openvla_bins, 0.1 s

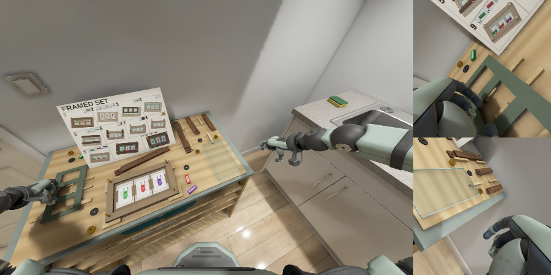R 266 74 587, 0 69 73, -58 -60 56, 39, tips 12 4 96, 13 74 97, 6 36 62, -8 34 55. L -584 224 540, -1 68 73, 40 67 -62, 16, tips 14 -19 90, 14 -60 92, 5 -36 62, -9 -34 56. Base. Head 0 47. Camera 1450, 0 -68 -73

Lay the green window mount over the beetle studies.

128 128 128 128 128 128 124 128 128 128 128 128 128 128 128 128 128 128 128 129 130 130 129 128 128 54 128 128 128 128 128 128 128 128 128 128 128 128 128 128 128 128 128
